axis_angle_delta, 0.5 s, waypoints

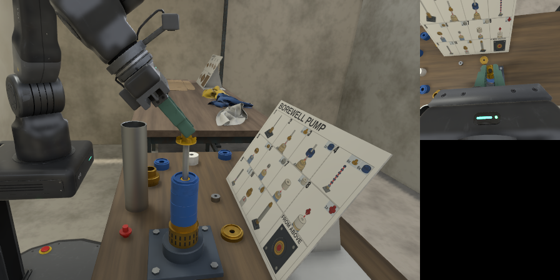R 450 -393 993, 65 0 -76, 1 -100 0, 14. Base. Camera 406 -839 1129, 18 92 -33, 98 -17 6

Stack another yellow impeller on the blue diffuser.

position: 0.1 0.0 -6.3; rotation: 0.69 0.72 0.03 0.5; gripper: 0.0
